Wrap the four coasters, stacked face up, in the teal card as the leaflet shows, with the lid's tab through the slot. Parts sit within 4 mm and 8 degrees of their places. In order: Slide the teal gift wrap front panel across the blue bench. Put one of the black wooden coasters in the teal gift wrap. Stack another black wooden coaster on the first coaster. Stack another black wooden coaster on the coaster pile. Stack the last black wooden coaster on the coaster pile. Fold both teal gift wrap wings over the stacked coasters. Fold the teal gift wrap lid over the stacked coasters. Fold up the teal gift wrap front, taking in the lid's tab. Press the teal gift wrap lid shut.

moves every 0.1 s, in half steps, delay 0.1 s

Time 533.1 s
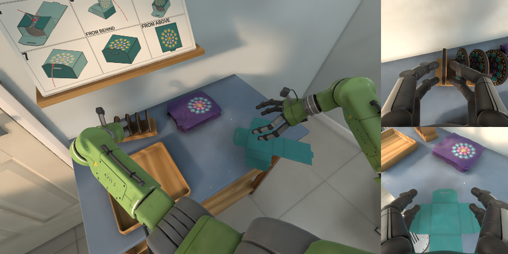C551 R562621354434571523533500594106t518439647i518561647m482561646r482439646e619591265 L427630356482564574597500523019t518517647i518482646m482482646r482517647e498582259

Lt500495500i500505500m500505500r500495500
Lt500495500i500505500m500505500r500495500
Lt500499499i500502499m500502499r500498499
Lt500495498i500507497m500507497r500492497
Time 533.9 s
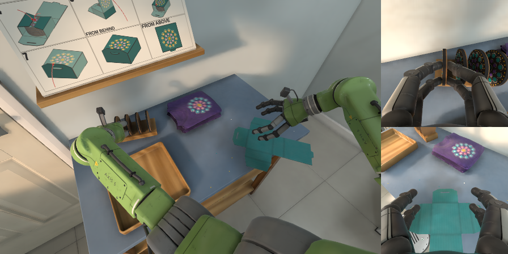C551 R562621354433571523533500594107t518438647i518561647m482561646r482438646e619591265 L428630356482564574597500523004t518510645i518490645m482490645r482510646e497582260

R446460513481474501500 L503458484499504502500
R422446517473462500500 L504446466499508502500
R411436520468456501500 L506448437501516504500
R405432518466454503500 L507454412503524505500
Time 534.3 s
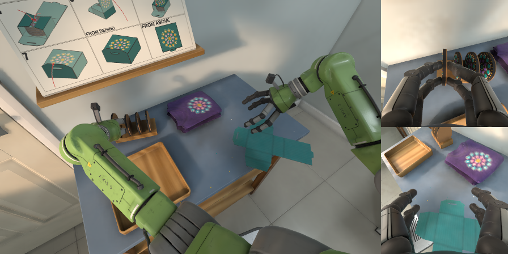C551 R548612356431572497512516598108t518438647i518561647m482562646r482438646e614589282 L428621351484564575598501520004t518510646i518490646m482490646r482510646e499582258

R408432517468454503500e431434642 L522460404504534507500
R408434517469456506500e426420632 L538462411507544512500
R427446514474466505500e437424600 L560470438510554515500
R452460509482476503500e455438568 L577478464513562518500
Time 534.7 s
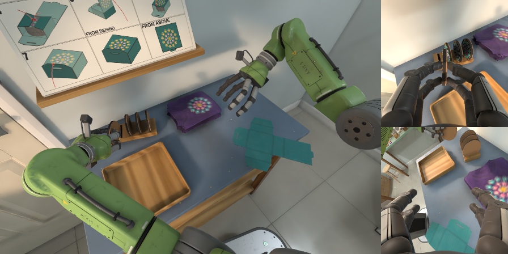C551 R529599359436565459481538591108t518438647i518561647m482562646r482438646e600576312 L434613333499561579599509494004t518510646i518490646m482490646r482510646e502585249

R478480504491488502500e475466534 L589486487517564520500
R494492500498496501500 L596488499522564519500
L597492510524562517500
L599494517528560517500
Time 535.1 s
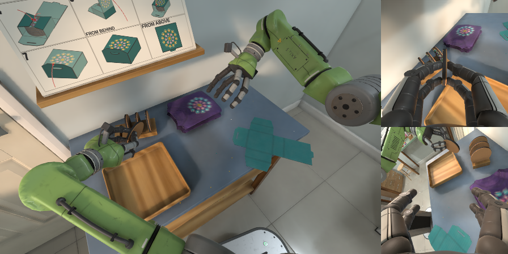C551 R524595360439562450473543586108t518438647i518561647m482562646r482438646e594567321 L453610331527552581585526455004t518510646i518490646m482490646r482510646e505586246

L602498522532558518500
L601498525537556517500
L604500528539554516500
L604498530544552515500
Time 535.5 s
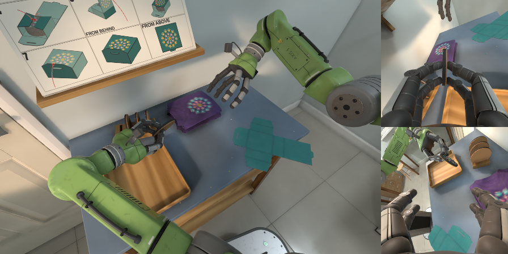C551 R524595360439562450473543586108t518438647i518561647m482562646r482438646e594568321 L475610336553539575557549434004t518510646i518490646m482490646r482510646e507587247

L604500530546550513500
L604500530549548512500
L602500530552544509500
L600500527552540507500
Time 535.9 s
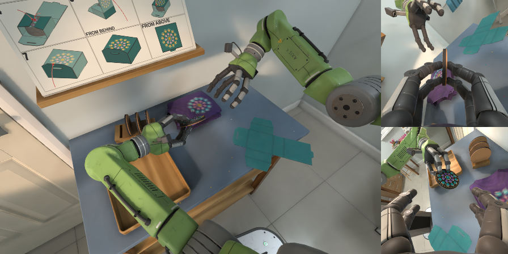C551 R524595360439562450473543586108t518438647i518561647m482562646r482438646e594568321 L497609342574522563528575440004t518510646i518490646m482490646r482510646e508587251

L581500522542530506500
L556498514529520502500
L529498507516512501500
L512498501
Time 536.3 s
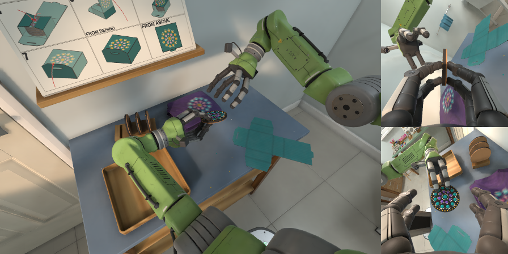C551 R524595360439562450473543586108t518438647i518561647m482562646r482438646e594568321 L512609346585510551515589458004t518510646i518490646m482490646r482510646e508587256

L504498499
hold
hold
R498506493
R491516487t500503500i500498500m500496500r500504500
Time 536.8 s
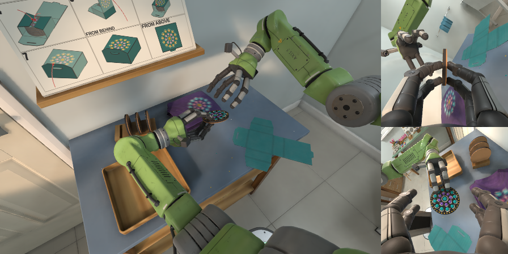C551 R524595360439562450473543586108t518438647i518561647m482562646r482438646e594568321 L512609347586509551515590459004t518510646i518490646m482490646r482510646e507587257

R483530478i500496500m500495501r500505501
R479536473t500508501i500490502m500489502r500511502
R481534474t500499500i500499500m500498500r500502500
R487524480t500504501i500494501m500493501r500508501
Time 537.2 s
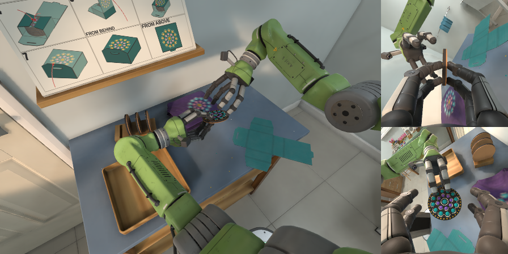C551 R520601356439562450473543586100t518442647i518558647m482557647r482443647e593570318 L512609347586509551515590459004t518510646i518490646m482490646r482510646e507587257

R494516486t500498499i500503499m500504499r500496499
R498508491t500502500i500497500m500497500r500503500
R501502496t500506500i500491500m500490500r500510500
Rt500505500i500497500m500497500r500503500
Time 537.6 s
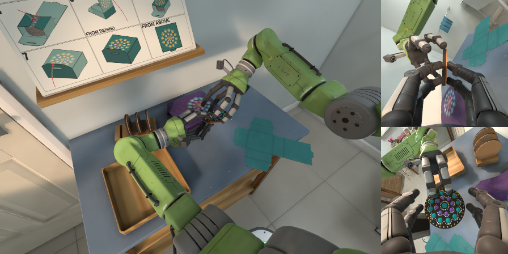C551 R518605353439562450473543586097t518443647i518556647m482555647r482445647e593572316 L512609347586509551515590459004t518510646i518490646m482490646r482510646e507587257

Rt500505499i500497499m500502499r500499499
Rt500503499i500499499
hold
Rt500500501i500498500m500497500r500503500
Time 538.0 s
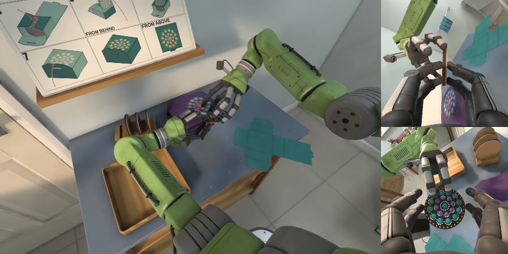C551 R518605353439562450473543586084t518449646i518550647m482553647r482448647e593572316 L512609347586509551515590459004t518510646i518490646m482490646r482510646e507587257

Rt500505501i500491500m500488501r500512501
Rt500501500i500499500m500495500r500504500
Rt500503500i500495500m500494500r500507500 Lr500487494
Rt500506500i500490500m500487500r500514500 Lt500493497i500511496m500511496r500490496
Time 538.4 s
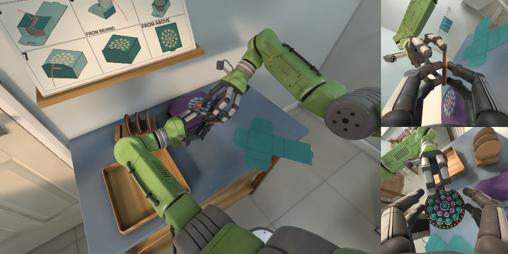C551 R518605353439562450473543586077t518452647i518545647m482551647r482449647e593572316 L512609347586509551515590459004t518510646i518490646m482490646r482510646e507587257

Rt500510500i500485499m500482500r500518500 Lt500497499i500504499m500504499r500496499
Rt500497500i500506500m500497500r500502500 Lt500501500i500499500m500499500r500501500
Ri500512500r500502500 Lt500501500m500499500r500501500
Rm500497500 Lt500502500i500498500m500498500r500502500
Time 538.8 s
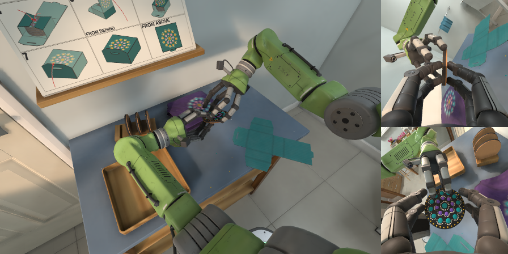C551 R518605353439562450473543586067t518456647i518539647m482551647r482449646e593572316 L512609347586509551515590459007t518511646i518488646m482488646r482511646e507587257

Rm500496500r500504500 Lt500502500i500498500m500498500r500502500
Rm500495500 Lt500506500i500495500m500495500r500506500
Rr500505500 Li500495500
Rm500494500 Lt500504500m500496500
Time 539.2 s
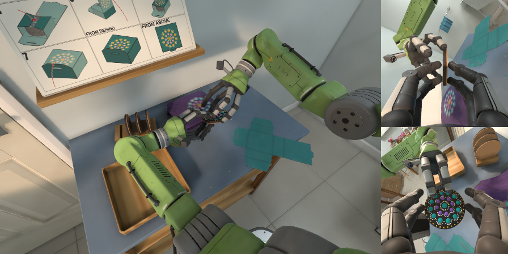C551 R518605353439562450473543586081t518451647i518548647m482551646r482449646e593572316 L512609347586509551515590459014t518515646i518485646m482485646r482515646e507587257

Rr500506500
Rm500493500 L501498498t500501500i500499500r500501500
R510500503r500507500 L488496490
R521502508 L472496481i500499500
R538508511502500501500m500492501 L448494470488494497500m500499500r500501500
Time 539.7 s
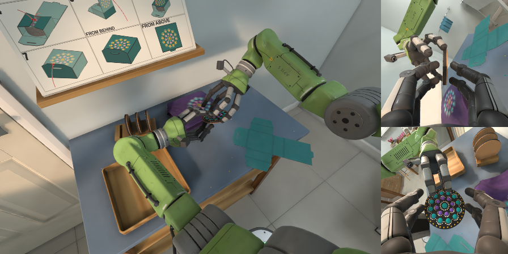C551 R519606353439562450473543586081t518451647i518548647m482551646r482449646e593572316 L511609346586509551515590459020t518518646i518482646m482482646r482518646e507587257

R555518510507500504500r500508501 L429494465474488495500
R573534500515502506500m500491501 L423496465459480490500
R586550490521502508500m500491500r500509501 L425496472448474485500
R592558485522502509500r500509500 L428500475443470481500
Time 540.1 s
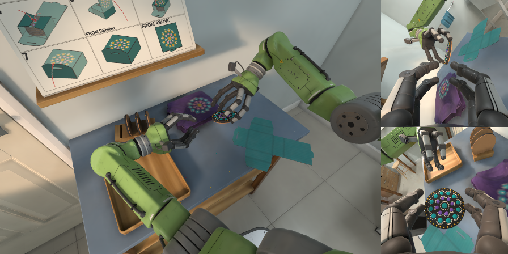C551 R529610356437563454473537589081t518451647i518548647m482551647r482449647e599576313 L497609340582514556522581446021t518518646i518481646m482481646r482518646e504586255

R592558485524502509500m500490500 L425500478444466479500
R591560487524502509500r500510500 L421504485444462479500
R591560487523502507500 L416508494446462478500
R589560487523502507500m500489500 L412514503449460477500
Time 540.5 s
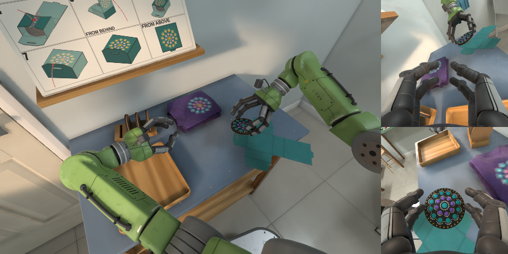C551 R548622353432565467473519594081t518451647i518548647m482550647r482450647e610585299 L480609336570528566548549427021t518518646i518481646m482481646r482519646e501584252

R582554489524502505500r500511500 L405518510453456476500
R565542490518500503500m500489499 L403524518455454474500
R544528492512500501500m500488499 L401528523459454476500
R522514496r500512499 L400530529461454476500
